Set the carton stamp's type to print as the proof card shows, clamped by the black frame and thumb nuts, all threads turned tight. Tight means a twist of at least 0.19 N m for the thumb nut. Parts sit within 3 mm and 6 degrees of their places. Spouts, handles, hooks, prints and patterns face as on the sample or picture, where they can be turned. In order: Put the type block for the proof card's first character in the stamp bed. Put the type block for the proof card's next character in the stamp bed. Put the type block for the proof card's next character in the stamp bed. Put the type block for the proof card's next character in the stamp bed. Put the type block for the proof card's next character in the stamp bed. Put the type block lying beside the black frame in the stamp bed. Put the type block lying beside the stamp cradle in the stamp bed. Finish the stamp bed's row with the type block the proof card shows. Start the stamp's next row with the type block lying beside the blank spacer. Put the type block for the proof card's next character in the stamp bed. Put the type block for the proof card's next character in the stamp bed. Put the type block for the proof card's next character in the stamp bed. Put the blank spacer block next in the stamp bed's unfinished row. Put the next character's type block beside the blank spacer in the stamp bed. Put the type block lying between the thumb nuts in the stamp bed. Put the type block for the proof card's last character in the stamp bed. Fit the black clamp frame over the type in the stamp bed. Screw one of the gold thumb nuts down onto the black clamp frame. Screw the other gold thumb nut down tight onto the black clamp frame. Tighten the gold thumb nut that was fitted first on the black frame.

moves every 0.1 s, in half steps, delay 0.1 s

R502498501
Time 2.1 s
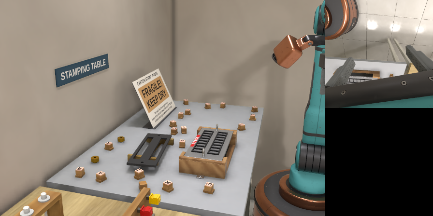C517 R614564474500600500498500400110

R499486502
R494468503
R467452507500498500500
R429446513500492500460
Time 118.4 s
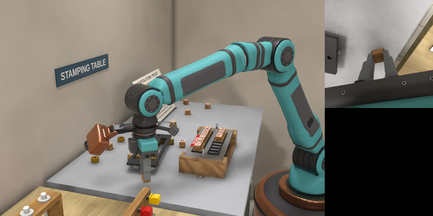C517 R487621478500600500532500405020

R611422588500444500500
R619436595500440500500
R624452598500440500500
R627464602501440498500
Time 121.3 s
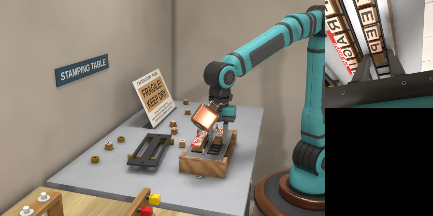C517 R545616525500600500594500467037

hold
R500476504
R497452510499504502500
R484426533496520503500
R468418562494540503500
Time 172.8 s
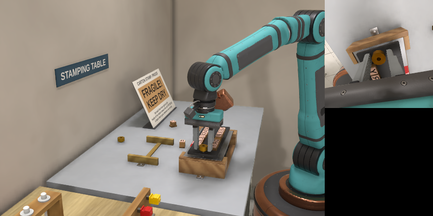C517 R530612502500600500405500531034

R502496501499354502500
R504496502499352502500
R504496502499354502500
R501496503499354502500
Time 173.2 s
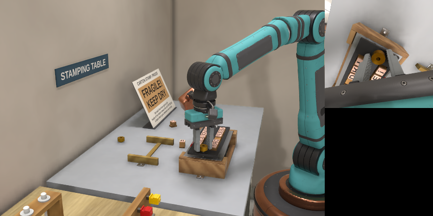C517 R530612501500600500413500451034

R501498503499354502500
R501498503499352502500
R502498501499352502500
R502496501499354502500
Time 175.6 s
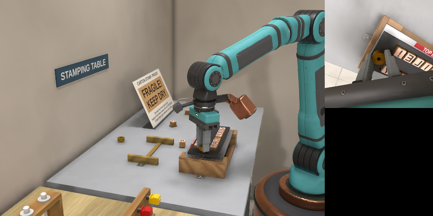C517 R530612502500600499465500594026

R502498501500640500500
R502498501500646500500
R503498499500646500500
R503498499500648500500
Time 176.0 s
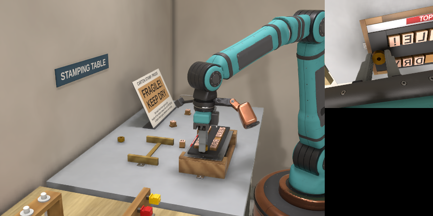C517 R530612502500600500537500593026

R503498499500646500500
R503496499498648499500
R501496498498646499500
R501496498498648499500
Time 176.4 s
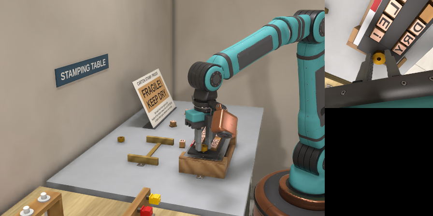C517 R530612502499600500594500535026

R501496498498646499500
R501496498498648499500
R501496498498648499500
R499496497498648499500
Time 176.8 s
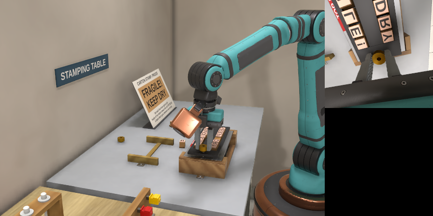C517 R530612502500600500589500454026

R499496497498646499500
R499496497497646501500
R498496499499648502500
R498496499499648502500
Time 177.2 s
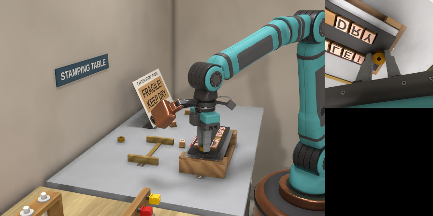C517 R531612502500600501526500403026

R498496499499648502500
R498496499499646502500
R500496500499646502500
R499496502499648502500
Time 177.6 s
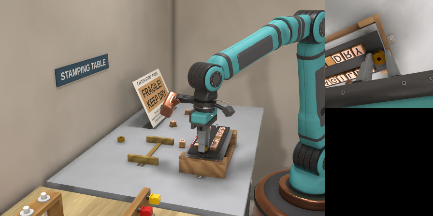C517 R531612502500600500446500416026

R499496502499648502500
R499496502500648500500
R499496502500646500500
R501496503500646500500
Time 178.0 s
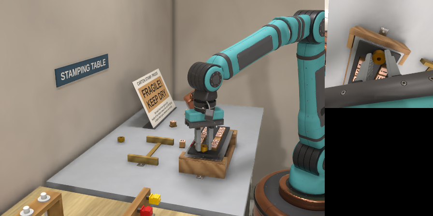C517 R530612501500600500401500484026

R501496503500640500500
R501496503500602500500
hold
hold
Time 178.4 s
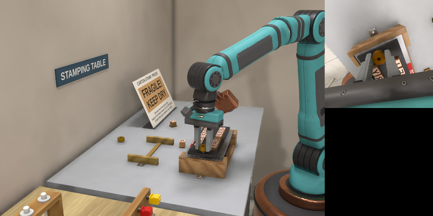C517 R530612502500600500418500558026

hold
hold
hold
R502496501500502500510
R502496501500494500508
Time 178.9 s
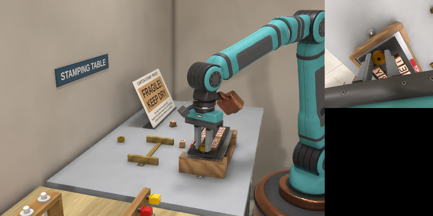C517 R530612502500600500423500564026

R502496501500454500500
R502498501499410502500
R502498501499374502500
R504498502499360502500
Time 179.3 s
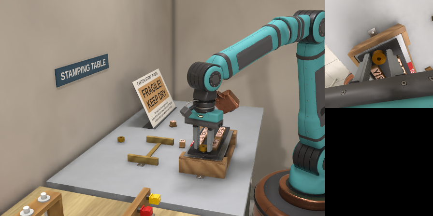C517 R530612502500600500412500548034

R504498502502354501500
R503498504502354501500
R501496503501354503500
R502496501499354502500
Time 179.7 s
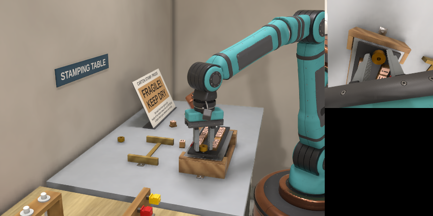C517 R530612502500600500405500469034

R502496501499354502500
R502498501500354500500
R502498501500354500500
R501496503499354502500
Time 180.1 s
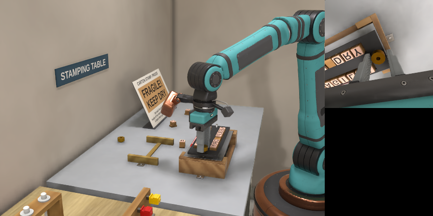C517 R530612502500600500458500409034

R501496503499354502500
R503496504499354502500
R504498502500354500500
R502498501500354500500
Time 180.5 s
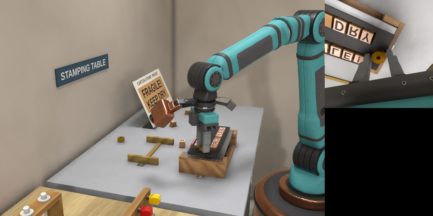C517 R530612502500600500539500408034

R502496501500354500500
R502496501498354499500
R501496503498354499500
R501498503498354499500
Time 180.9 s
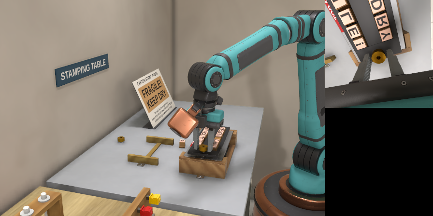C517 R530612501500600501595501467034

R501498503500354500500
R502498501500354500500
R502496501500354500500
R502496501500354500500
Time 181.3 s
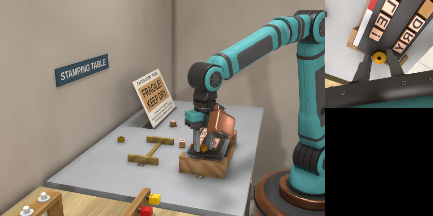C517 R530612502500600500588500548034

R502496501500354500500
R504496502500354500500
R502498501500354500500
R502498501502362501485
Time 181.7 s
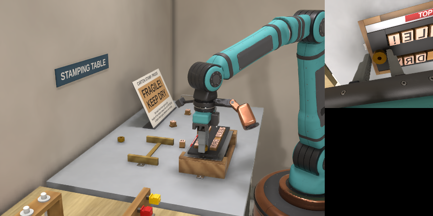C517 R530612502500600499524501597034

R501498503502400501500
R502496501502452501500
R502496501500526500500
R502496501500586500500
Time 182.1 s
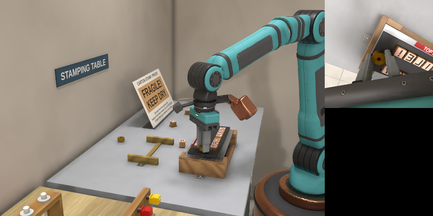C517 R530612502500600499463500593026

R502496501500626500492
R502496501500640500500
R502496501500644500500
R503496499498646499500
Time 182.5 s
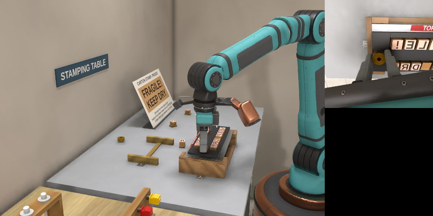C517 R530612502500600500519500598026

R503496499498648499500
R503496499498648499500
R501496498499646502500
R501496498499646502500
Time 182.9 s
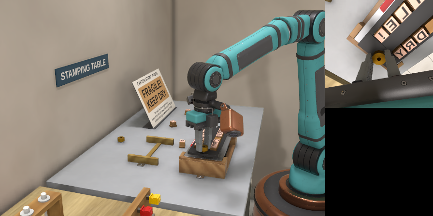C517 R530612502500600500585500552026

R501496498499646502500
R499496497499646502500
R499496497499646502500
R499496497499646502500
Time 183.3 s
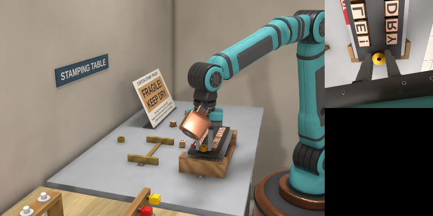C517 R531612502500600501596500472026

R499496497499648502500
R498496499499648502500
R496496498499648502500
R496496498499646502500
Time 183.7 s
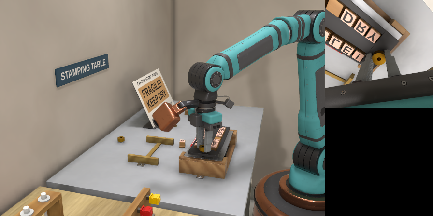C517 R531612502500600500544500410026

R498496499499646502500
R498496499499646502500
R498496499500646500500
R497494501500646500500
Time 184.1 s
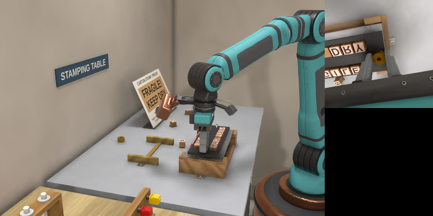C517 R531612502500600500463500407026

R499494502500648500500
R499494502500648500500
R499494502500648500500
R501494503500646500500
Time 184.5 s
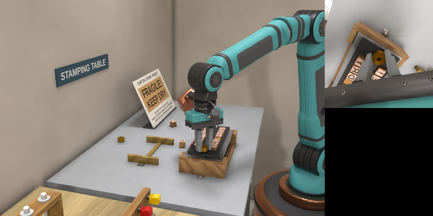C517 R530612501500600500406500465026

R501494503500646500500
R501494503500638500500
R501494503500600500500
R501494503500556500500
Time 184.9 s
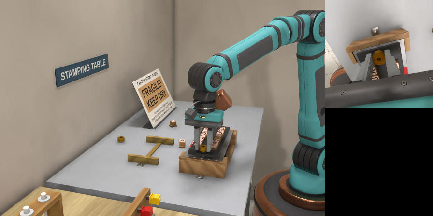C517 R530613502500600500411500545026

hold
hold
hold
hold
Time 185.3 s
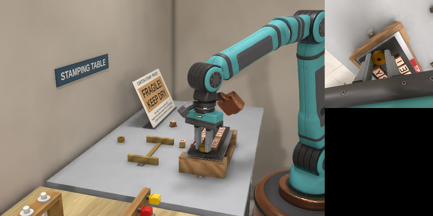C517 R530613502500600500425500566026

R502494501500500500510
R502494501500492500508
R502496501500454500500
R502498501500408500500
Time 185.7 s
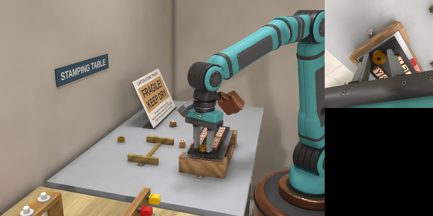C517 R530612502500600500424500565034

R504498502500374500500
R504498502500360500500
R504498502500356500500
R502498501499354502500
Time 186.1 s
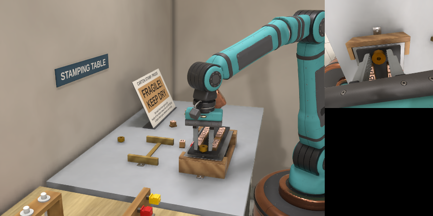C517 R530612502500600500401500512034

R502498501499352502500
R501496503499352502500
R501496503501354503500
R501496503501354503500
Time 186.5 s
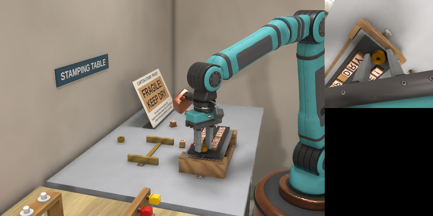C517 R530612502501600500425500434034

R502498501499354502500
R502498501500354500500
R502498501500354500500
R502496501499352502500
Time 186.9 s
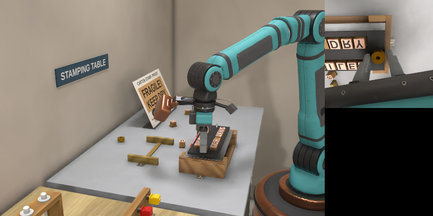C517 R530612502500600500498500400034

R504496502497352501500
R503496504498352499500
R501498503500354500500
R501498503500354500500
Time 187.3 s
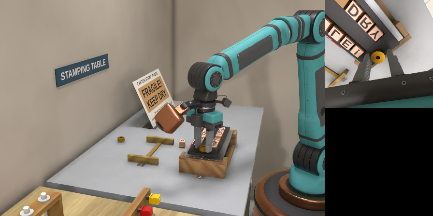C517 R530612502500600500573500432034

R502496501500354500500
R502496501500354500500
R502496501500354500500
R502498501498354499500
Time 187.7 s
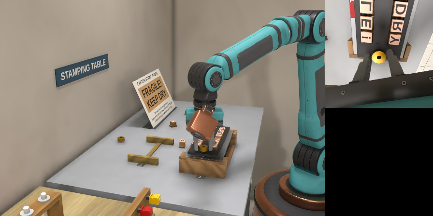C517 R530612502500600500600500509034

R501498503500354500500
R501496503500354500500
R502496501500352500500
R502496501501352498500
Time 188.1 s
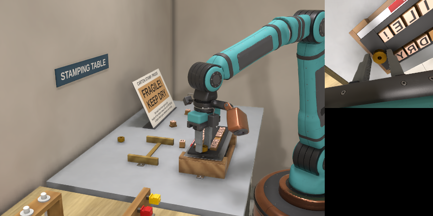C517 R530612502499600500561501580034

R502498501501352498500
R502498501502362501485
R504498502500400500500
R504496502500452500500
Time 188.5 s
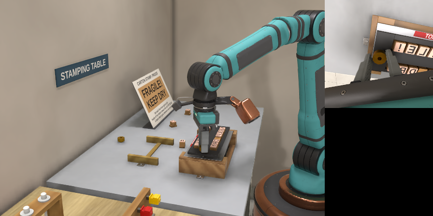C517 R530612502500600500482500598026

R502496501500526500500
R501496503500586500492
R502496501500626500500
R502496501500640500500
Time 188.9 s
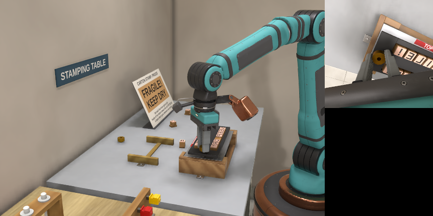C517 R530612502500600500479500598026

R502496501500644500500
R502496501500646500500
R502496501500646500500
R501496498500648500500
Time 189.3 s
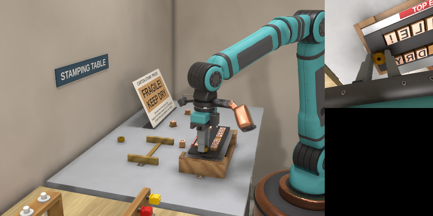C517 R530612502500600500556500583026

R501496498500646500500
R501496498500646500500
R499496497500646500500
R499496497500648500500
